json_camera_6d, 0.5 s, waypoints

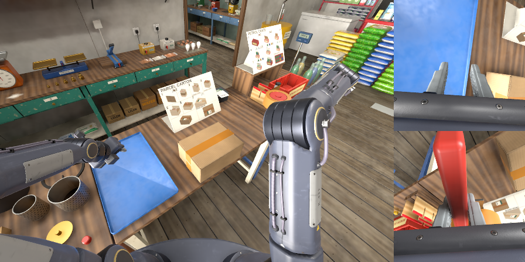R 406 -71 680, -6 37 93, -99 11 -11, 22. L -318 92 655, 1 18 98, 70 -70 12, 35. Base. Head 0 45. Camera 1594, 0 -71 -71
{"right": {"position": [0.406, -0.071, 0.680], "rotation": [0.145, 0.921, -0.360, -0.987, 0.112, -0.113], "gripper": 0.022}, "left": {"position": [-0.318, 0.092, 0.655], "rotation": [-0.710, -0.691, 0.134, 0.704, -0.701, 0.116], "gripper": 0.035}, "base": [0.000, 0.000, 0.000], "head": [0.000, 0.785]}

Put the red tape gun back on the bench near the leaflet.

{"right": {"position": [0.408, -0.071, 0.679], "rotation": [0.143, 0.926, -0.350, -0.987, 0.109, -0.115], "gripper": 0.000}, "left": {"position": [-0.317, 0.092, 0.654], "rotation": [-0.710, -0.692, 0.133, 0.705, -0.700, 0.117], "gripper": 0.035}, "base": [0.041, -0.118, 0.146], "head": [-0.001, 0.785]}
